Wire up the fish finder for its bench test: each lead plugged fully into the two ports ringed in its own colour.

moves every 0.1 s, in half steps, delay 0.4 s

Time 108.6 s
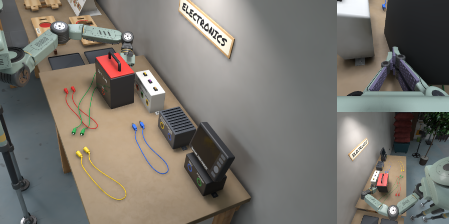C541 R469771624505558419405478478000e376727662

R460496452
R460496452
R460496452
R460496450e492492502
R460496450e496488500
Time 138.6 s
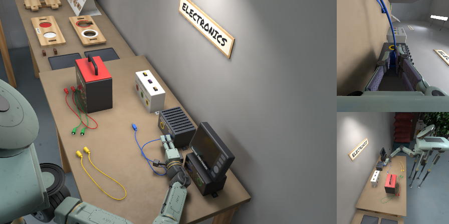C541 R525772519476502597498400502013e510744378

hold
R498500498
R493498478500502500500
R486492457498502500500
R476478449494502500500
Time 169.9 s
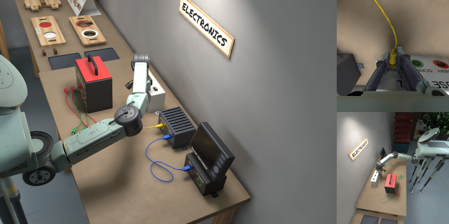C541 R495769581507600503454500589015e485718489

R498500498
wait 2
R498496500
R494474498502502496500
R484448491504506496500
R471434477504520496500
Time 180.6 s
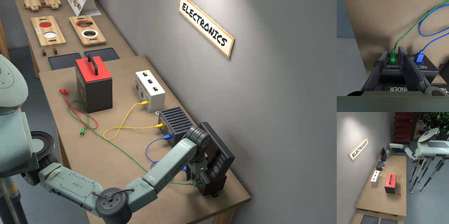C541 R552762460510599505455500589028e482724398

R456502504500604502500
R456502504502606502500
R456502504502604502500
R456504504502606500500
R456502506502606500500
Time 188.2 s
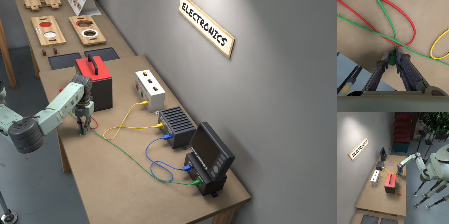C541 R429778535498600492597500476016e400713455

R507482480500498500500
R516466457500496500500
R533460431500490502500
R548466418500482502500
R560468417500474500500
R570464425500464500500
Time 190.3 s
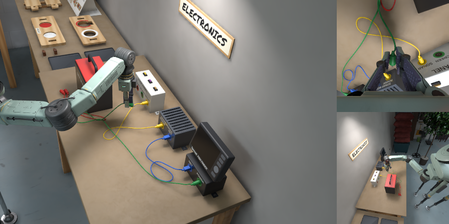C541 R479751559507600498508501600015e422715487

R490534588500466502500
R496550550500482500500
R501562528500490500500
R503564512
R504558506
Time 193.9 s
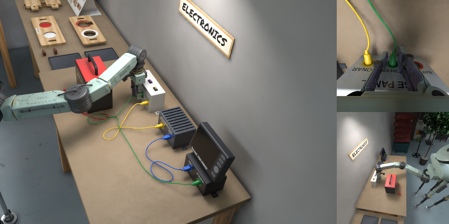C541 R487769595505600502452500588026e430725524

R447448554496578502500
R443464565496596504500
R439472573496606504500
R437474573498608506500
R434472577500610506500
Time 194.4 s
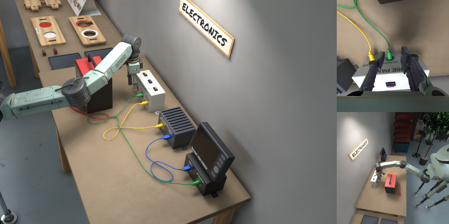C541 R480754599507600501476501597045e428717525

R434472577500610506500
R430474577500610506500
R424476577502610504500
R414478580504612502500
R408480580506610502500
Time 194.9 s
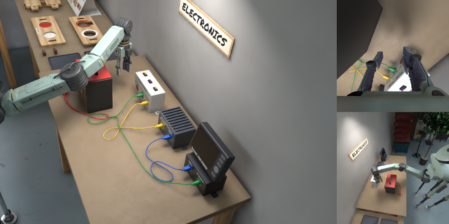C541 R464747618499600495565504576050e422712544

R398484579506606500500
R390486579506604498500
R387492573504596496500
R385498567504588496500
R383502563502580496500
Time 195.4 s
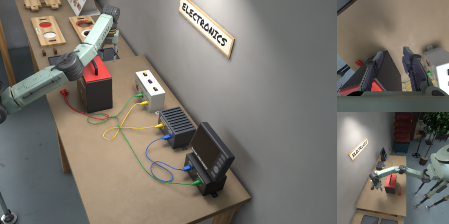C541 R443741638494600501599507490050e415709556

R379504560502574496500
R375508556500568496500
R374510548498564496500
R370516536496568496500
R375522518496576498500
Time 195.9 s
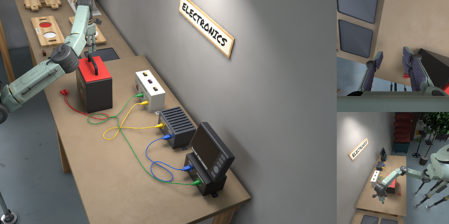C541 R413740655501600506563504423050e409704563

R389534477496588502500
R417542434496592506500e529502473
R463544394498582508500e575522435
R502540378502566510500e596536406
R532534371504550510500e594528382
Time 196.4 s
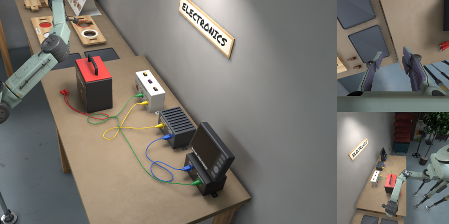C541 R380744664507600501507500400050e396700576

R542530372504540510500e578514369
R548528370504536508500e567510359
R552530372506536508500
R552530372506536508500
R550528376504534506500
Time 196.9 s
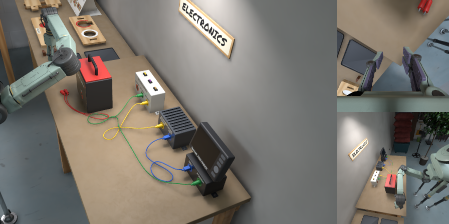C541 R376754636500600499449500414050e412704559

R541524396504528504500e514520371
R532518421504520504500e504522404
R518510455
hold
R502500498498500500500
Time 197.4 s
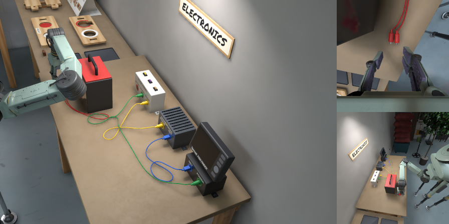C541 R388762605496600505426500433050e424706522

R502500502
R500502504500500500475
R485516517500496500500
R472534535500490500500
R464546546498486500500
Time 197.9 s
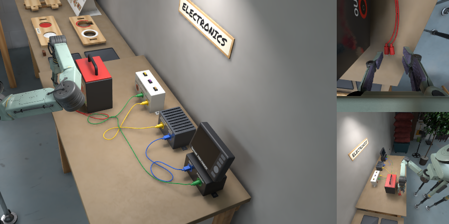C541 R391763598494600507421500438050e425709508

R468548543498486498500
R477548529500490500500
R489546514
R506530494e508522490
R519512479
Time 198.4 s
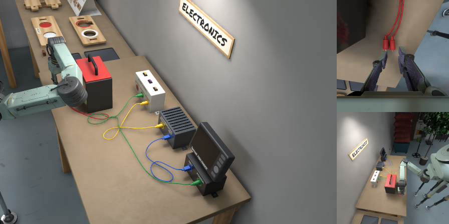C541 R386770605494600505426499433025e426710517

R527502471
R527500471
R525500473
R523500475
R515500483
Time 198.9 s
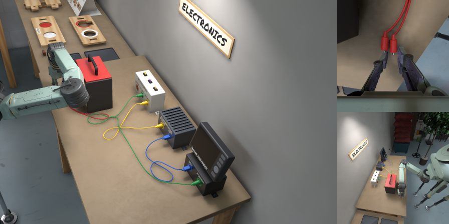C541 R386778605494600506428499431025e427715520

hold
R502500500
R502500502500500498475
hold
R500500500500500500500
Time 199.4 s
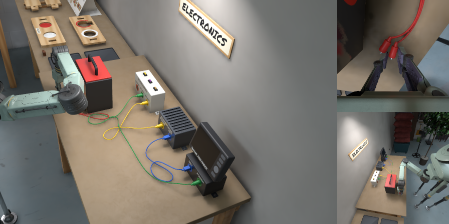C541 R391778599494600506428500431025e428715511

hold
hold
hold
hold
hold
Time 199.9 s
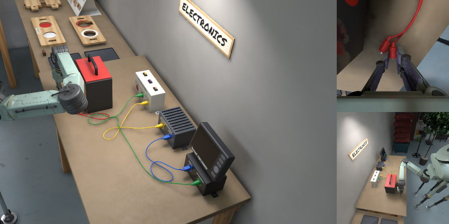C541 R391778599494600506428500431017e427715511

R500500500500500500510
R500500500500500500508
hold
hold
R506500492
R519500479
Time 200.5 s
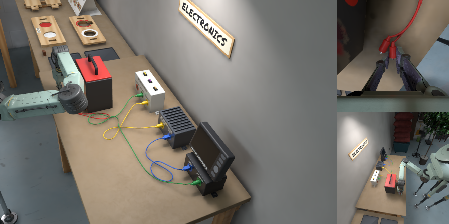C541 R392778599494600506428500431016e427715511

R523500475500500500476
R515500485
hold
hold
hold
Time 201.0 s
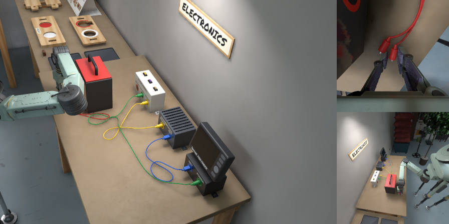C541 R393778597494600506428500431024e427716509

hold
hold
hold
R500500500500500500510
R500500500500500500508
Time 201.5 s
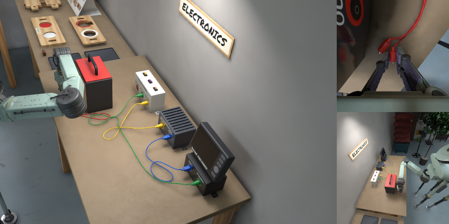C541 R395778596494600506428500430016e427716506

hold
hold
R504500496
R511500488
R513500487500500500476
hold
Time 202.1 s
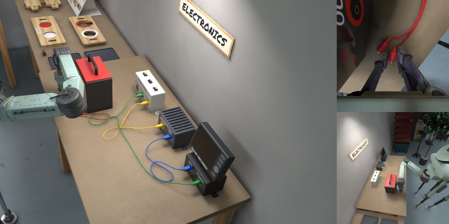C541 R395778596494600506428500430024e427716506

hold
R500502500
hold
hold
hold
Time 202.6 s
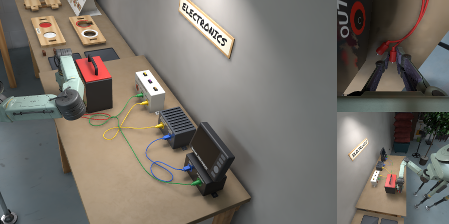C541 R397778594494600506428500430017e427716504

hold
R500502500500500500510
R500502500500500500509
hold
hold
hold
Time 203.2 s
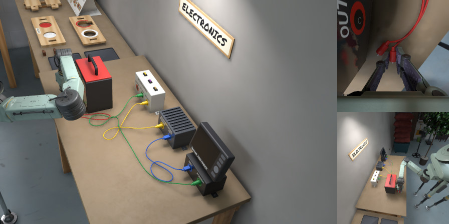C541 R397778594494600506428500430016e427716504

hold
R502500496
R509500488
R511500486
hold
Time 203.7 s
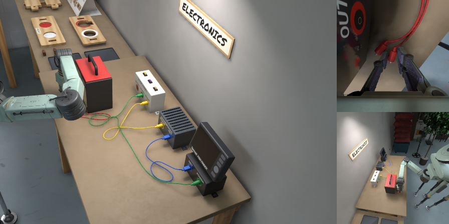C541 R397778594494600506428500430025e427716504

hold
hold
R500500500500500500475
hold
hold
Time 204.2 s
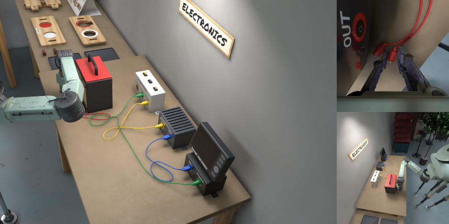C541 R398778592494600506428500431025e427716501

hold
hold
hold
hold
hold
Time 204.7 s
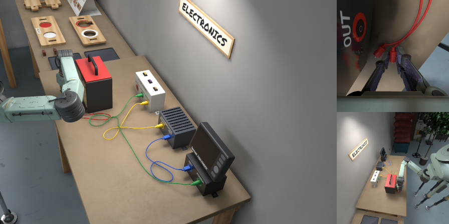C541 R398778592494600506428500431017e427716501

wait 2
R483498519e505502526
R466498536e508500548
R456500548
R460502542
R475502527
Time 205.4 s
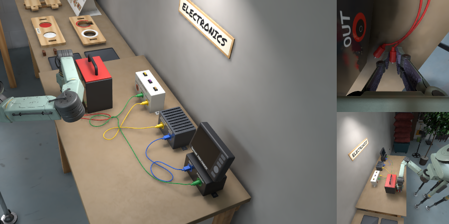C541 R398778592494600506428500431016e427716501

R489500512500500500517
hold
hold
R500500498
hold
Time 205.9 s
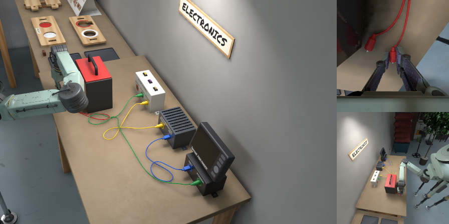C541 R390778601494600506428500430016e428715514

hold
hold
hold
R506500492
R513500487
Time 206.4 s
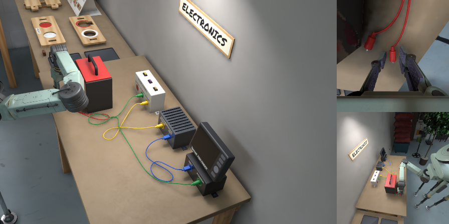C541 R389778601494600505428500430033e428715514

R511500488
R504500496
hold
R500500500500500500467
hold
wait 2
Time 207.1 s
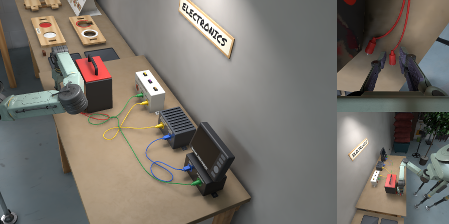C541 R391778599494600505428500430033e428715512

hold
hold
hold
hold
hold
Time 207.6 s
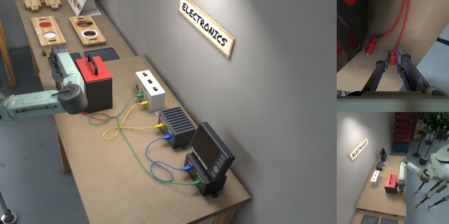C541 R391778599494600505428500430017e427715512

hold
R502470500
R502438494
R509422474500498500500
R516426451498496498500e486480447
R528446423498494498500e486498421
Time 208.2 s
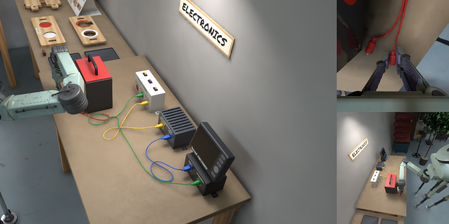C541 R391778599494600505428499430015e428715512

R535466401496492498500e483512401
R543478384496492498500
R544482378496492498500
R546482374494490496500e450518378
R552482370494484496500e432506377
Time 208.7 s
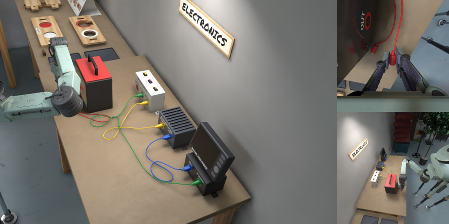C541 R395761588496600505430501428015e425710501

R564482381494474496500e421488390
R579480394496460496500e428494413
R600478421496438496500e456494454
R616478451496418498500e483486487
R629480488494400498500e523492527
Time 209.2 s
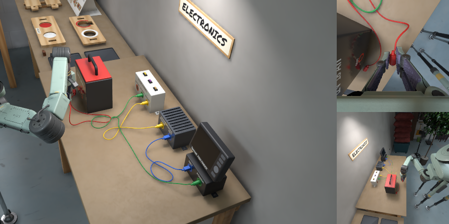C541 R408756556498600503438501421015e414715470

R633482518496390496500e551504558
R624488548498390496500e559496577
R619490562498388496500e556488589
R611492571498388496500e548480592
R599496573498390496500e546490594
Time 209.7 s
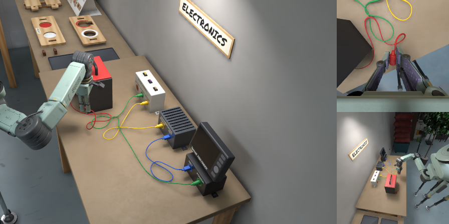C541 R435750543499600500500500400015e405713460

R587496574500390496500e544506592
R575498574500388498500
R561502571500388498500
R547504570498390498500
R535506572498388496500
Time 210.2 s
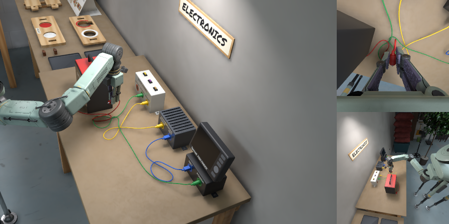C541 R463748559501600499583498444015e419711482

R525510573498386498500e511494573
R511512569498390498500e505492560
R499510568498388500500e503498556
R493512568498388500500
R489512568498388498500
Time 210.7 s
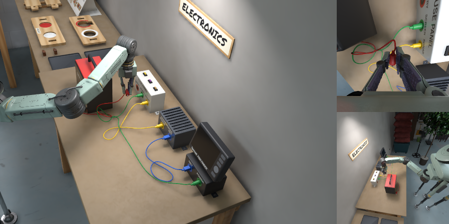C541 R476748577502600500593498537015e426714504

R487514567498388498500
R487514565498390498500
R489520558498404498500
R492530550500418498500
R497548532500446498500
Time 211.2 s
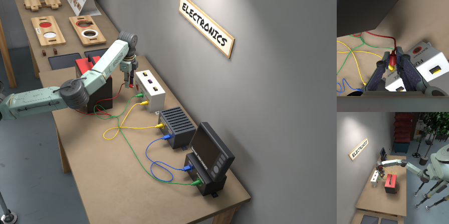C541 R475751594503600500521499598015e427715519

R503564518500472498500
R506566506
R504560502
R502536500
hold
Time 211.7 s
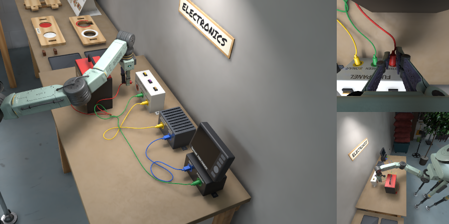C541 R472759606504600501454501589015e428719528

hold
hold
R510500504502498500500
R520500509504496498500
R524502511
R522500511
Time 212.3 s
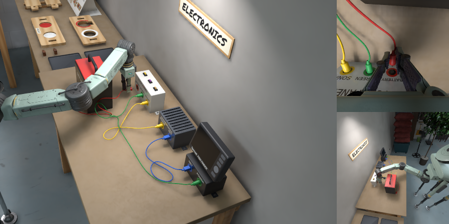C541 R473769607504600502453501588015e429725527

R520500511500500498500
R520500509
R518500509
R518500509
R520500509
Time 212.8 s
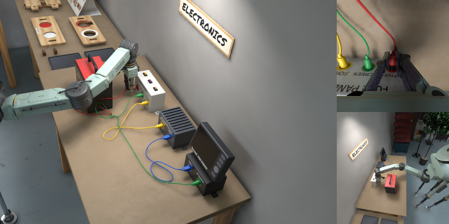C541 R477769609505600503451499587015e429725530

R520500509
hold
hold
R518500507
hold
